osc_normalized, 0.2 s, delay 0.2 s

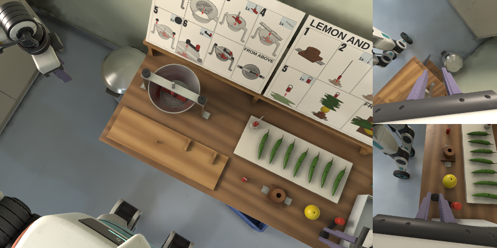R 417 -497 805, 1 45 -89, 100 -2 0, 22. L 413 414 1036, 0 -1 -100, 52 86 -1, 42. Base. Camera 283 -59 1915, 19 11 -97, 51 -86 0

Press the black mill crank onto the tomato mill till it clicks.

[0.038, 0.186, 0.211, 0.000, -0.010, -0.121, 1.00, 0.000, 0.000, 0.000, 0.000, 0.000, 0.000, 0.34, 0.000, 0.000, 0.000]
